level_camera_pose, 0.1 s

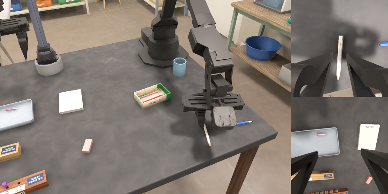R -381 329 577, 3 100 4, 94 -4 35, 66. L 162 489 459, 1 100 -1, 100 -1 2, 21. Camera 513, -1 63 77, 100 2 0
R405582394503600504594496535066 L541622365501600499600499502021

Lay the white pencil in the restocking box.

L541624365501600499600499502021
